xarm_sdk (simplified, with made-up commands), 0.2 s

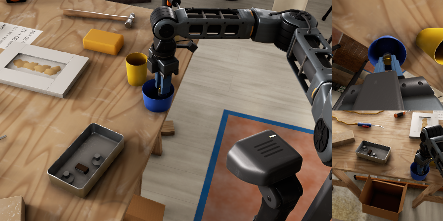R 783 -237 924, -2 0 -100, 77 -64 -1, 22. Camera 500 580 1690, 22 -67 -71, -94 -35 4
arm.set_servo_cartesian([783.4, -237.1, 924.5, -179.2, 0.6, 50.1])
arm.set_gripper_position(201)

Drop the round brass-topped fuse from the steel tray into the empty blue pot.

arm.set_servo_cartesian([783.4, -236.8, 904.8, -179.5, 0.5, 50.4])
arm.set_gripper_position(111)
